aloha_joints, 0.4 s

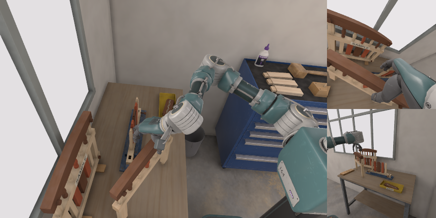R joints 102 35 -89 106 65 -101 96, 564 -89 351, 0 0 -100, 87 -50 0, 80, tips 15 2 124, 24 96 126, 6 97 125, -10 40 66, -21 39 59. Torso joints 753. Base. Camera 553 341 951, -4 -72 -70, -100 -3 9
[1.787, 0.609, -1.554, 1.848, 1.131, -1.761, 1.674, 0.83, 0.015, 0.002, 0.124, 0.024, 0.096, 0.126, 0.006, 0.097, 0.125, -0.010, 0.040, 0.066, -0.021, 0.039, 0.059, 0.753, 0.000, 0.000, 0.000]

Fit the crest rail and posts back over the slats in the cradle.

[1.730, 0.614, -1.580, 1.871, 1.077, -1.731, 1.709, 0.62, 0.015, 0.017, 0.124, 0.024, 0.087, 0.126, 0.006, 0.087, 0.125, -0.010, 0.040, 0.065, -0.021, 0.039, 0.058, 0.753, 0.000, 0.000, 0.000]
